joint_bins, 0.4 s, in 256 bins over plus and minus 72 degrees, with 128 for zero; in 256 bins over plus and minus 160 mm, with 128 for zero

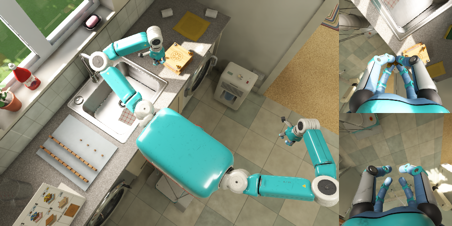R joints 115 85 -116 109 111 -73 96, 414 -385 231, 1 0 -100, 50 -86 0, 26, tips 0 -20 123, 20 0 123, 0 20 123, -20 0 123. L joints 93 103 -65 118 -62 103 144, 317 406 356, 2 0 -100, -24 97 0, 8, tips 0 11 122, 11 0 122, 0 -11 122, -11 0 123. Torso joints 554. Base. Camera -196 -103 1438, 27 24 -93, 61 -79 -3

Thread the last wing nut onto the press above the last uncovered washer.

128 129 128 128 128 128 128 54 128 128 128 128 128 128 128 128 128 128 128 128 128 128 128 129 128 128 129 0 128 128 128 128 128 128 128 128 128 128 128 128 128 204 128 128
